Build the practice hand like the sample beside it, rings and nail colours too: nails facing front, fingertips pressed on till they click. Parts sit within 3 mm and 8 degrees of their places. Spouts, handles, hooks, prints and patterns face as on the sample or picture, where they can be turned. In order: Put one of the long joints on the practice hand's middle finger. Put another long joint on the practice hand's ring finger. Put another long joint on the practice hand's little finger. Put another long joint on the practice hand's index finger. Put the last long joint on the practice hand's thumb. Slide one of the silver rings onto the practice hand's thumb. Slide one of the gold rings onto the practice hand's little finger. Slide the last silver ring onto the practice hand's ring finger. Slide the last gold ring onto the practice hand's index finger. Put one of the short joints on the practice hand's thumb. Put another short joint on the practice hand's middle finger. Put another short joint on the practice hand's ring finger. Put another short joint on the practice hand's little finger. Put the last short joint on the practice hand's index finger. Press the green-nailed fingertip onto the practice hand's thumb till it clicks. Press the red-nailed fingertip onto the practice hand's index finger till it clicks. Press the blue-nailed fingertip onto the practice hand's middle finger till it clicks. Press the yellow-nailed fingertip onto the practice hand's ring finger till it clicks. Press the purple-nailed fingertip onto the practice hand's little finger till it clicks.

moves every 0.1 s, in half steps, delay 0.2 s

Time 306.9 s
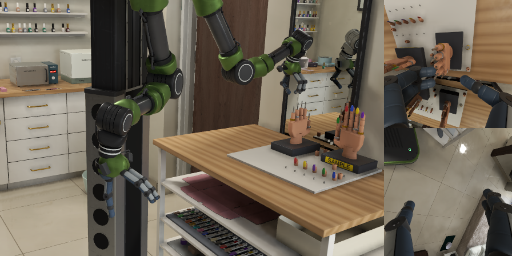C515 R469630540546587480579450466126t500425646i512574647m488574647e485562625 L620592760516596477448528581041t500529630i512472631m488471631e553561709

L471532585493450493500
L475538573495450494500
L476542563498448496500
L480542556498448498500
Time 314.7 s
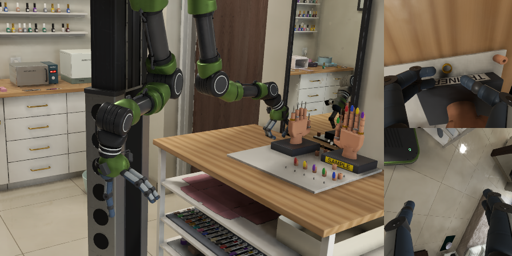C515 R469630540546587480579450466126t500425646i512574647m488574647e485562625 L610645758504600501592496539037t500527630i512474631m488473631e528573695

L498534500t500495500i500505500m500505500
L498522498t500495500i500505500m500505500
Lt500495500i500505500m500505500
L498504498t500495500i500505500m500505500
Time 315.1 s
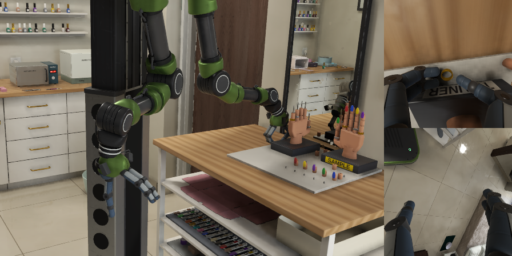C515 R469630540546587480579450466126t500425646i512574647m488574647e485562625 L610652758503600502592497539024t500521630i512480631m488479631e530572697

Lt500495500i500505500m500505500
Lt500495500i500505500m500505500
Lt500499500i500501500m500501500
Lt500499499i500501499m500501499
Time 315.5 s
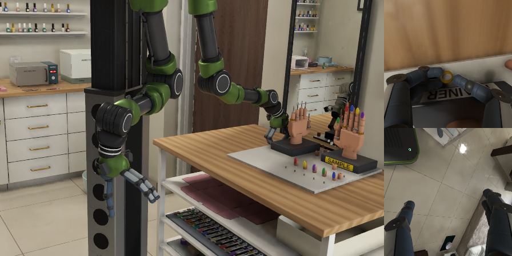C515 R469630540546587480579450466126t500425646i512574647m488574647e485562625 L611653759503600502592496539015t500517630i512485631m488484631e530572697

hold
Lt500498499
hold
L496500498
L496492498
L496480498
L498464498500506500500
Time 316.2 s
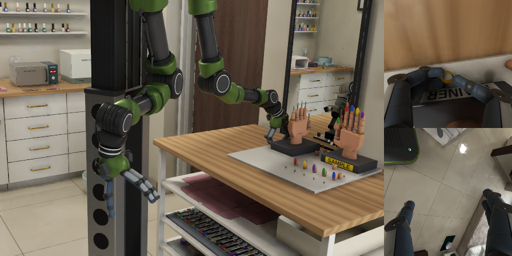C515 R469630540546587480579450466126t500425646i512574647m488574647e485562625 L610653758503600502592496539015t500517629i512485631m488485631e530572697

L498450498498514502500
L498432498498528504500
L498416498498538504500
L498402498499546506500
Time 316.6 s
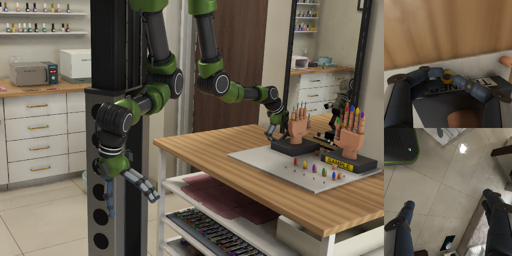C515 R469630540546587480579450466126t500425646i512574647m488574647e485562625 L610646758502600501594497534015t500517629i512485631m488484631e529572696

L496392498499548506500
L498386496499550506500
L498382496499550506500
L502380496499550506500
